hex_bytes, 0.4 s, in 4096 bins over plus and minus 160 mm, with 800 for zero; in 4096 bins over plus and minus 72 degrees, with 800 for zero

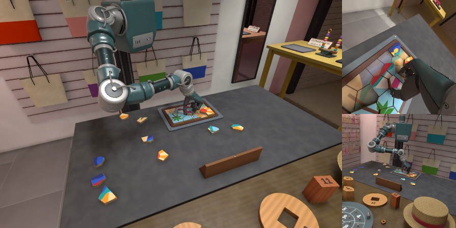R 88 534 777, -18 98 -10, 85 20 49, 30, tips 15 14 125, 15 74 125, 7 44 64, -10 41 58, -21 41 52. Base. Camera 562, -2 58 82, 100 3 0

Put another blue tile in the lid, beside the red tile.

8037EA7AD8008008009237FE7938007FE89E8028007F384180280681B7FB80080E800800800
